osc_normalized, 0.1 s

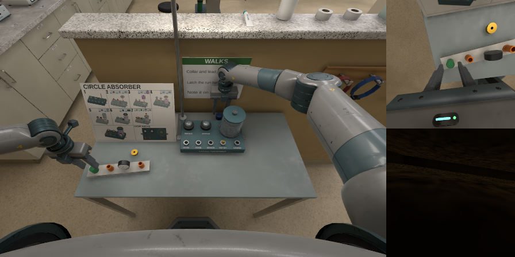R 726 -147 54, 0 0 -100, -1 -100 0, 52. L 398 449 79, 0 0 -100, 0 -100 0, 46. Base. Head 0 55. Camera 128 2 749, 57 0 -82, 0 -100 0

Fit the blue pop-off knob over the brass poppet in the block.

[0.000, 0.002, -0.050, -0.001, -0.006, 0.000, 0.18, 0.000, 0.000, 0.000, 0.000, 0.000, 0.000, 0.28, 0.000, 0.000, 0.000, 0.000, 0.000]
